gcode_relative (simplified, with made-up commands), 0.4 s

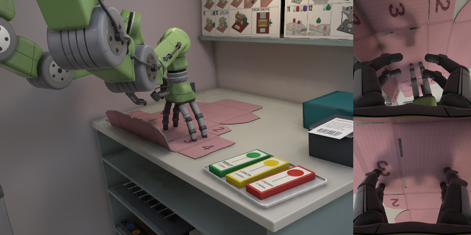R 467 139 894, 1 0 -100, -2 100 0, 126, tips 19 -74 146, 18 75 146, -18 75 147, -18 -74 147. L 449 283 961, 11 -10 -99, 98 -13 13, 41, tips 18 31 131, 18 -25 131, -18 -31 131, -18 31 130. Base. Camera -109 -805 1273, 49 82 -29, 84 -53 -12

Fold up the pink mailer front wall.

T1 G91 G1 X0.0 Y0.0 Z0.0 A0.0 B0.0 C0.0 S118.1
T1 M100 (thumb) -0.2 0.3 1.1
T2 G91 G1 X23.6 Y42.4 Z-0.9 A3.4 B-1.5 C-16.8 S45.5
T2 M100 (index) 0.0 -1.4 0.2
